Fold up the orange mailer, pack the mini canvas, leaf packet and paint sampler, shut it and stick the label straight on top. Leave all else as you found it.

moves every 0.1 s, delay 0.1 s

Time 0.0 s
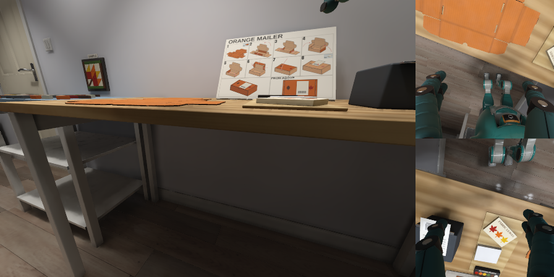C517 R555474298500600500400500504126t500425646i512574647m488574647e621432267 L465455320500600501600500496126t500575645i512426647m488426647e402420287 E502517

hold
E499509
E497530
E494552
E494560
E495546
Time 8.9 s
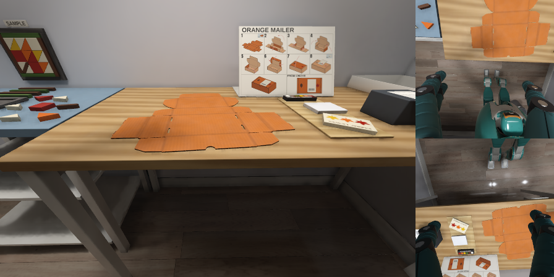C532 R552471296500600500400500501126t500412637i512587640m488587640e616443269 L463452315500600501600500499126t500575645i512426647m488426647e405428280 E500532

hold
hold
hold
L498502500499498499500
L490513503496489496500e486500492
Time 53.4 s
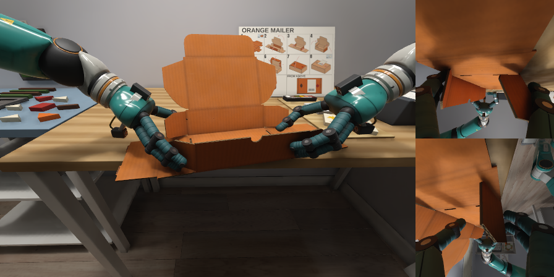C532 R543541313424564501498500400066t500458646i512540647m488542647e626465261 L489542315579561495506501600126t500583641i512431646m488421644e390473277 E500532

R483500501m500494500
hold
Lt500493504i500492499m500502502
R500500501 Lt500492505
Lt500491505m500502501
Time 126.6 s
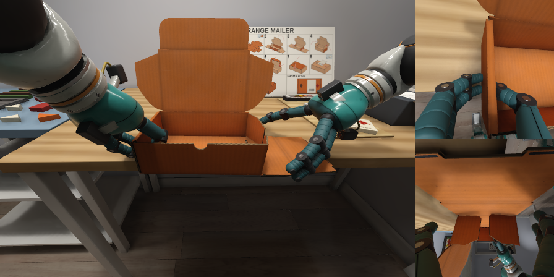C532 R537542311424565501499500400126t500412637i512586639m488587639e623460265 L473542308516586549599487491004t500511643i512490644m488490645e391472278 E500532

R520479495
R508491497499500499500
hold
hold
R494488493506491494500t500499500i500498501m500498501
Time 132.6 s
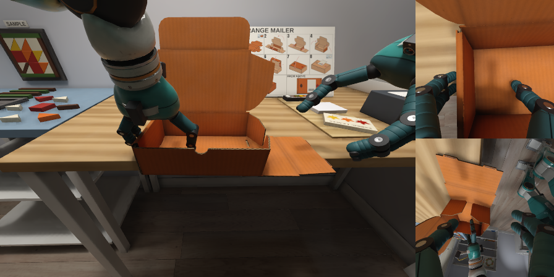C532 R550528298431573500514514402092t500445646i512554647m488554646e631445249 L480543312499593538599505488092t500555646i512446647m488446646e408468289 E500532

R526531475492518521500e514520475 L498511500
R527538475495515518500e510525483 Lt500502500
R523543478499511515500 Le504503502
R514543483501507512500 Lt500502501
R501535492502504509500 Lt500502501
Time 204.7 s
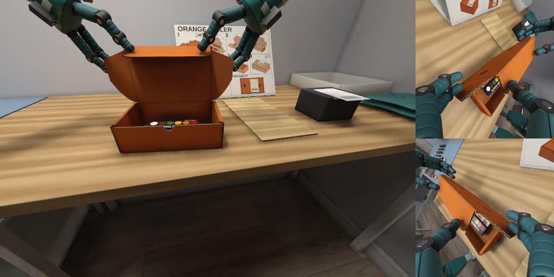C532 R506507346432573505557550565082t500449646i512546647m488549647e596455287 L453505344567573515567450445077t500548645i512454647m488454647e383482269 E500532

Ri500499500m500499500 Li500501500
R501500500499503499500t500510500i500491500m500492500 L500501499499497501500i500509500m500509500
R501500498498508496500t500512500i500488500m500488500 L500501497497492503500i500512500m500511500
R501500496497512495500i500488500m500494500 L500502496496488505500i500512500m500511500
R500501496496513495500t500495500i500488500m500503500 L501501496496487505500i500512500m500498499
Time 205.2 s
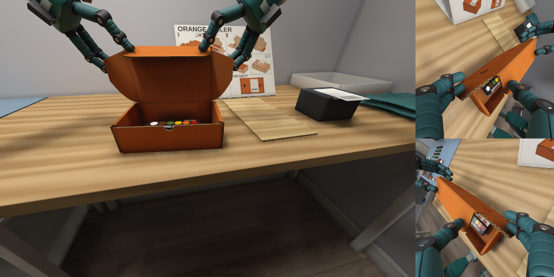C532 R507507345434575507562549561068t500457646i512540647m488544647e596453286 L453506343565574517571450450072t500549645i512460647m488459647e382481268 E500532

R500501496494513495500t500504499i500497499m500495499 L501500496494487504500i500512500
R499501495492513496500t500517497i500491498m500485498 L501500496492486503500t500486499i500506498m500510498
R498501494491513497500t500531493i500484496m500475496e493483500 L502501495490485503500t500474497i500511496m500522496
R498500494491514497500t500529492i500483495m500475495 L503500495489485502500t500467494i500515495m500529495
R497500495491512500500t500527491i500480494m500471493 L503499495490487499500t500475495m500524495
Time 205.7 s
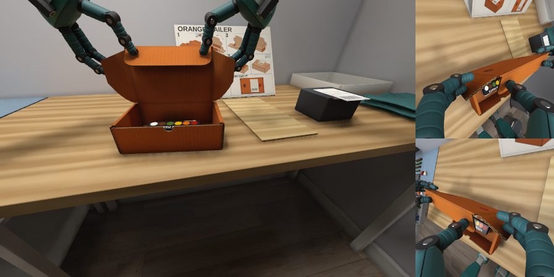C532 R507508343443581513579549538044t500469644i512525645m488536646e594444286 L453506341554581522584451476054t500540645i512475645m488464646e381477268 E500532

R497499495491508506500t500516496i500485497m500476494 L503499496492491493500t500476492i500517495m500524494
R497500496491506509500t500506500i500493500m500487498 L504500496493493489500t500481493i500516496m500521494
R497500496492505510500t500496503i500501502m500499501 L504500496493494488500t500491498i500509499m500513497
R496501496493502513500t500494503i500505503m500503502 L504501496494497486500t500499501i500503502m500508499
R496501496494498517500t500492503i500507503m500505502 L505501497497502481500t500502502i500500503m500504501
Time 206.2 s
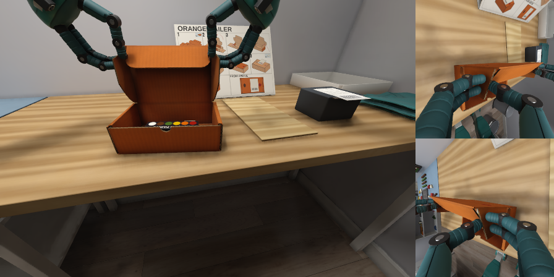C532 R505507341437577510578561516008t500488640i512510642m488516643e596445285 L455505339561577519579439499006t500514640i512494641m488487643e379478266 E500532

R497501497496495519500t500491503i500507502m500507502 L505502498499505478500t500504502i500498503m500499502
R497502498497495520500t500488503i500514503m500509502 L505504499500505477500t500507503i500496503m500494503
R496502499498496515500i500514503 L506503499500504483500t500507502i500496502m500494502
Ri500512503m500504501 L507502499500503492500i500496502m500495501
Ri500507502 Lt500504501i500497502m500497501
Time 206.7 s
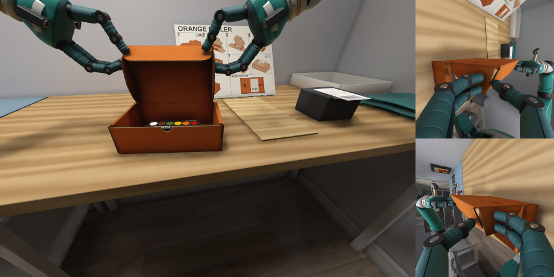C532 R504507339416555501555583514035t500474645i512526646m488525646e603462283 L456505337584552513553415498017t500522644i512489644m488487645e379489261 E500532

R497501499500499501500 Li500498502m500497501
Ri500500501 Lt500502501i500498502
R500500501500500500500i500498500 L500500500500500500500
Ri500497499
Ri500495499
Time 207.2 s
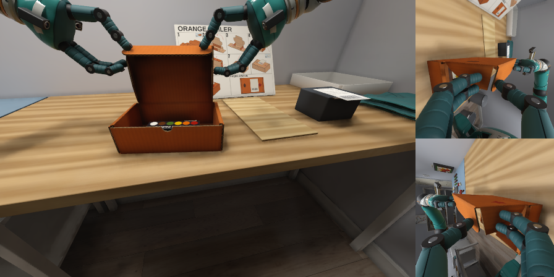C532 R504507339416554500554583513041t500472645i512533648m488527647e603462283 L456505337585551513551414498025t500527645i512487645m488483646e379490261 E500532

Ri500495499
Ri500495499
Ri500494499
R498501500t500501500i500494499 L504503501i500498501
R497501499501499502500i500493499 L505504500501502500500m500499500
L505504500t500501500
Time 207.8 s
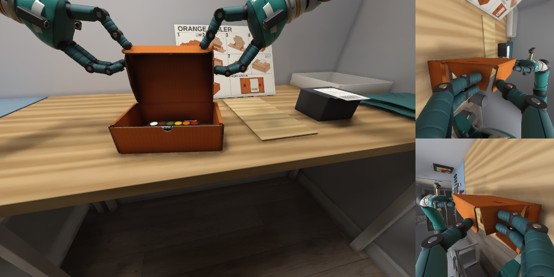C532 R504507339416554501554583513040t500471645i512530647m488527647e603462284 L456505337585551513551414498026t500527645i512486646m488483646e379490261 E500532

Ri500492499
Rt500502500
Ri500491499 Lt500499500
R496500500499500501500t500498500i500494499m500504500
R496497504484508504500t500489501i500502500m500512500
R496493509466518507500t500488501i500503500
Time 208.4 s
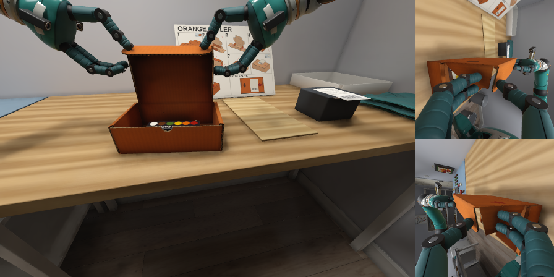C532 R504507339415553501553584513040t500472645i512530647m488527647e603463283 L457505337585551512551414497027t500529645i512486646m488482646e379490261 E500532

R498494510462524505500t500492500i500504500
R499498509466525499500t500498499i500502500m500502500
R495501507474516483500i500502500
R488504504482502467500e447456521
R484506501493489461500i500502500m500497500e430463522 L501502498502502500500
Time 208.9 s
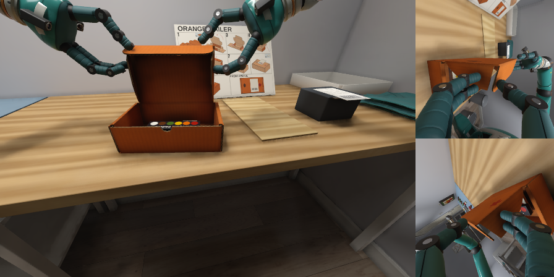C532 R503506343419559502549569447059t500462646i512535647m488540647e597455286 L457505337585551512551414497028t500529646i512485646m488482646e379490262 E500532

R485510496501481464500m500496500e429474516 L501503496503505502500
R490508491507480477500m500496500 L501504491506508505500
R495505488511482491500m500496500 L502506487510512507500
R499505486510486499500m500495500 L502508486511515510500
R499504485508490502500i500499500m500498500 L502508486510516512500
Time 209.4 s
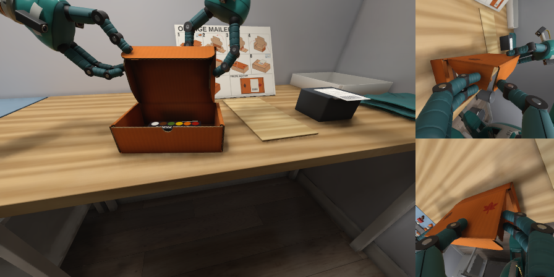C532 R499510340459591489588535467060t500461645i512538647m488539647e573442293 L457507333583555508555418483029t500530646i512485646m488482646e379490261 E500532

R498505485506492502500t500504500i500497500m500496500 L502509487509516514500
R498506485506492501500t500508499i500494499m500494499 L502510488508516516500
R498507486506492501500t500511499i500490499m500491499 L503510488507515518500
R498509486506492501500t500509499i500491499 L503511489507513520500
R499510487505492500500t500506499i500492499m500494499 L503511490507512521500
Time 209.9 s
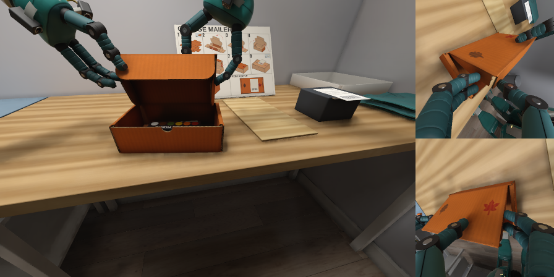C532 R499512333458591494590540485058t500464645i512540647m488538647e579440290 L457511326566575497566440454029t500529646i512484647m488482646e380485265 E500532

R499510487505491499500t500503499i500494499m500497499 L503511491507510522500
R499507491t500501500i500495500m500499500 L503508494505506515500
R499503496502496500500t500500501i500496500
Rt500499500i500497500m500499500 L501501501500501501500
Rm500499500
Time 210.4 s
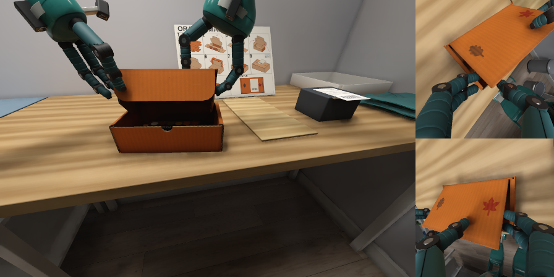C532 R499516328459591496591540496057t500465645i512540646m488538647e582439290 L457516321541591497572466440030t500529646i512483647m488482646e383480269 E500532

R498501499500499500500t500499500m500499500
Ri500497500
Rt500501500i500496500m500498500
Ri500495500m500497500
Rt500502500
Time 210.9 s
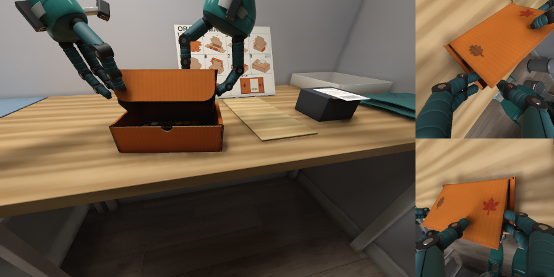C532 R499516328460591496591540497059t500464645i512540647m488539647e582439290 L457516321541591497572466440030t500529646i512482647m488482646e383480270 E500532

R499501500t500501500 L500495499500501501500t500499500i500501500
R501502500t500498500i500498500m500499500 L498485494500503502500t500501500i500501500
R502503499t500495500i500501500m500501500 L498480495504510505500t500502500i500500499m500498500
Rt500495500i500502500m500502500 L501481502510520507500t500503500i500499499m500497500
Rt500496500m500502500 L504487507512527507500t500504500i500497499m500495500
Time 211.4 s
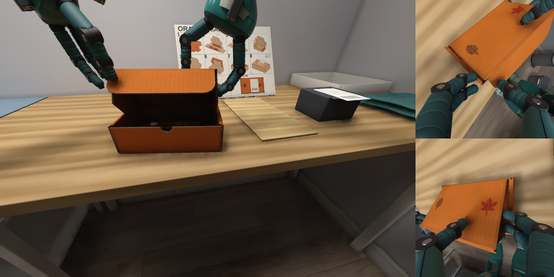C532 R500516328459591496591540497062t500461645i512540647m488540647e583440289 L456510320535594497567472431033t500530646i512480648m488481646e383477271 E500532

Rt500497500 L507492510510530506500t500508500i500489499m500488500
Rt500497500 L508497511504531502500t500515500i500480500m500481500
L510502511496531498500t500521500i500474500m500475500
L511510511488529497500t500525500i500472500m500473500e533499525
L513516512482527497500t500526499i500473499m500472500e542491529
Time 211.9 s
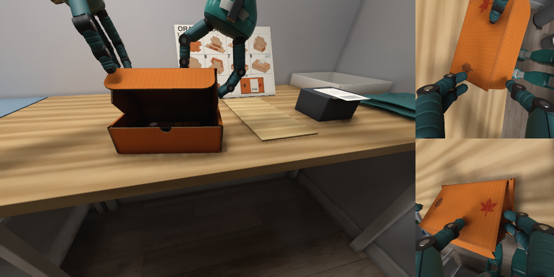C532 R499517328459591496591541497067t500456645i512541647m488541647e583440290 L461508325528595485519479404074t500549646i512458647m488458647e393474280 E500532

Rt500500501 L510514510484520498500t500517499i500480499m500479499e537489523
L504506505492509499500t500507499m500488499e519493510
Rt500501501 L500501501t500500499
Rt500502500 Lt500499500
R500501500
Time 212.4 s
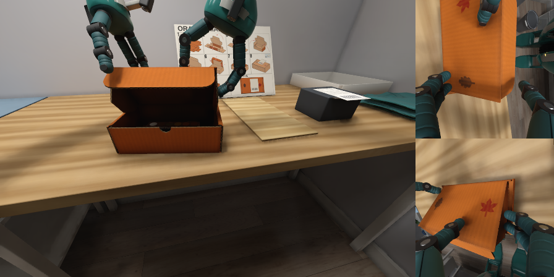C532 R499516328459591496591541498068t500456646i512541647m488541647e583440290 L464512328523589462496462408117t500568645i512434647m488434646e407471289 E500532

Rt500502500
L500500500
Rt500502500
Rt500502499
hold
Rt500502499
Rt500502500
Lt500495500i500504500m500505500
Rt500502500 L500504498496500499500t500487500i500512500m500513500e502499501
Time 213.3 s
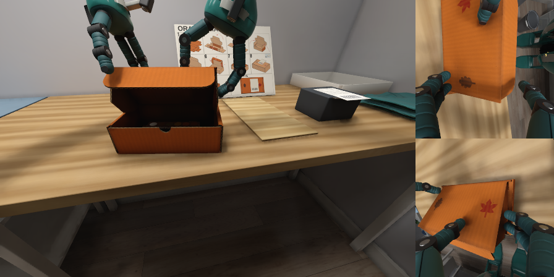C532 R500516328459591496591541497066t500457645i512541647m488541647e583440290 L464512328523590462496462408117t500568645i512434647m488434646e407471289 E500532

L500508496493499498500i500512500m500513500e503499502
L501507498497499499500t500491500i500512500m500513500e500499500
L500504499503500500500t500495500i500512500m500513500
L500504499505501501500t500508500i500512500m500513500
L500505500506501501500t500501501i500502500m500504501
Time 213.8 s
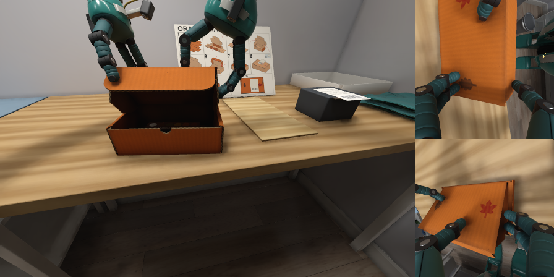C532 R500517328459591496591541498065t500459645i512541647m488541647e583440290 L464515326525588460496460409088t500556646i512452647m488450646e407470289 E500532

Rt500499500 L500505501506501501500
L500505501506501501500t500489500i500503500m500504500
L500505502506500500500i500505500
L500504502505500500500t500491500i500506500m500506500
L500504502504500500500t500491500i500506500m500506500
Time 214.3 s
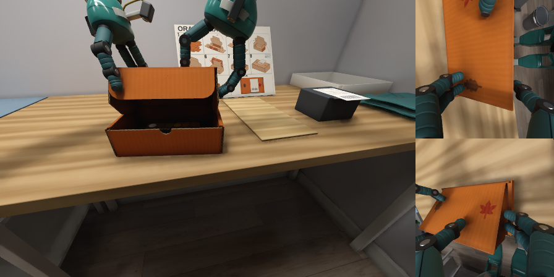C532 R500517328459591496591540498066t500458645i512541647m488541647e582440290 L464517327523592469495470405080t500554646i512457647m488457646e403471287 E500532

L500504502504501500500t500492500i500505500m500506500
L500504503504501500500t500492500i500505500m500505500
L500504503t500492500i500504500m500506500
L500504503501500500500t500492500i500504500m500505500
L499504503501500500500t500492500i500504500m500505500
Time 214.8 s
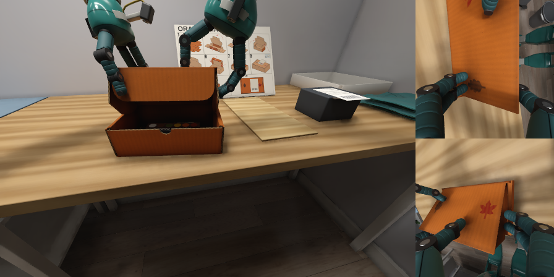C532 R500517328459591496591540498066t500458645i512541647m488541647e582440290 L464518328523594475494475403068t500549645i512464647m488463646e402471286 E500532

L499503502
Lt500493500
Lt500492500i500502499m500503500
Lt500494500i500501499
Lt500496500i500499500m500502500
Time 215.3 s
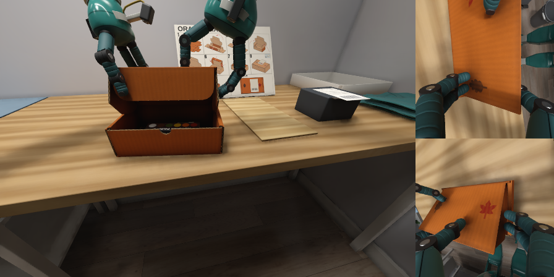C532 R500517328459591496591540498066t500458645i512541647m488541647e582440290 L464519329523594476494477403063t500546645i512468646m488465646e402471286 E500532

Lm500501500
R506495504501498499500t500509500i500492500m500492500 L500505499502500501500t500498500i500497500
R517487511504495497500t500512500i500488500m500488500 L500508496507500501500t500499500i500497500m500499500
R530483511508490493500t500511500i500488500m500488500e510485492 L499511494511500501500
R541484505513483488500t500504500i500497500m500497500e515478487 L499513493514500501500
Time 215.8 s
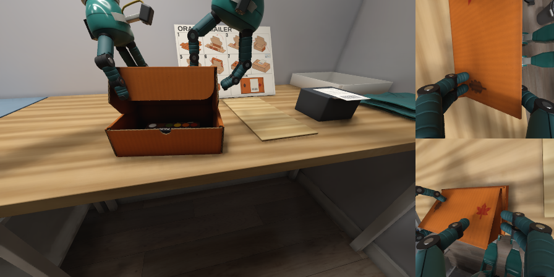C532 R505513331463593497593537504049t500467645i512533647m488533647e584439289 L464520328522596484494484401066t500547645i512465646m488463646e400471285 E500532

R548489499516478485500t500513497i500490498m500490498 L500513492515500501500t500499501
R550495496516476484500t500503499i500497499m500496499 L500513492515500500500
R552501494516476484500t500511498i500490498m500490498 L500513494514500500500
R552503493517477484500t500495502i500502501m500502501 L500514495514500501500t500496500i500502500m500505500
R552504493517477484500e531490474 L500512495511500501500t500493500i500504500m500506500
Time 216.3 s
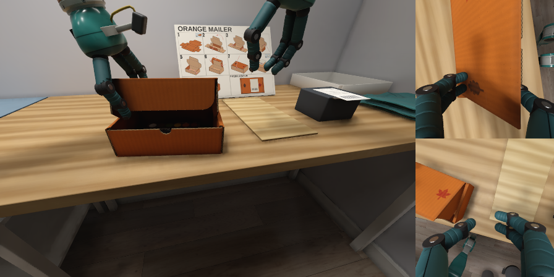C532 R533510330487598515587504550029t500478644i512524645m488523645e596429280 L464524326522597513494515401069t500549646i512463646m488461646e389472277 E500532

R552504493517477484500e533493471 Lm500507500
R552504493517477484500e535500469 Li500505500
R553504493517477484500e536503465 L500505499t500496500i500504500m500507500
R553505493516477484500 Lt500498500i500503500m500505500
R552505493516477485500 Lt500499499i500502500
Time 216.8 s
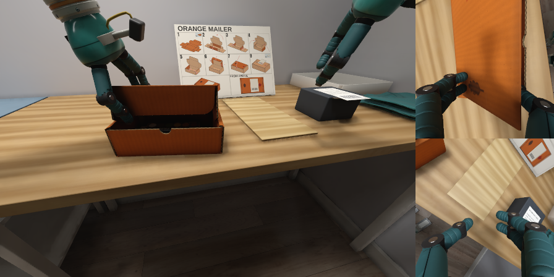C532 R562511326502590544552462576039t500471646i512527647m488528647e615428263 L464526325521595521494523403066t500545646i512463646m488461646e386473275 E500532

R551507493516478485500 Lt500500499i500501500m500504500
R551507494517478485500
R550507495517478485500
R551506494516478485500 Lt500499501m500504501
R540505495512483488500 Lt500498501
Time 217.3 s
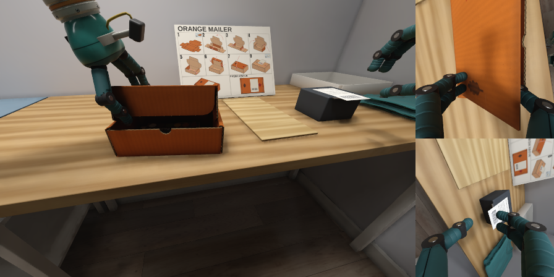C532 R590514323499572569503431572039t500471646i512527647m488528647e634439235 L464526325521595521494523403069t500548645i512463646m488460646e386473275 E500532

R519502498506492494500 Lt500496500i500503500m500505500
Lt500493500i500505500m500508500
R500500501 Lt500494500i500506500
hold
Li500504500
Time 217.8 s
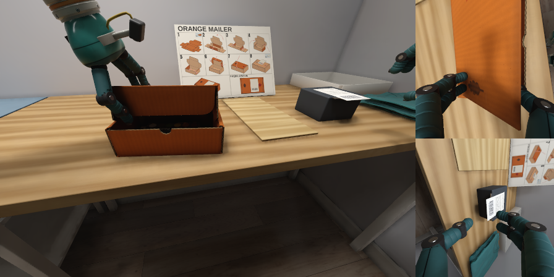C532 R597515322496566575489425566039t500471646i512527647m488528647e637442222 L464526325521595521494523403066t500546646i512463646m488461646e387473275 E500532

Lt500498500i500503500m500506500
R492499501498500501500 Lt500499500i500502500m500504500
R470496501490498504500 Lt500499500i500501500
R450493500483496507500 Lt500501500
R440491500479494508500 Lm500504500
R436491499479494508500 Lt500499500m500505500
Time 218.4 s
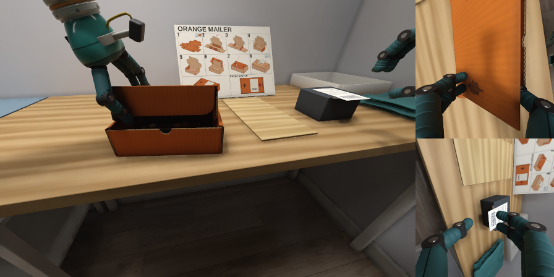C532 R586514321490576565492435575039t500471646i512528647m488528647e635440231 L464526325521595521494523403068t500547646i512463646m488460646e386473275 E500532

R435493498481495508500e473478550 Lt500495500i500505500m500507500
R435495498484496507500 Lt500494500
R436496498487497506500
R436499496489497505500 Lm500507500
R436499496490497504500e460490541 Lt500497500i500503500m500506500
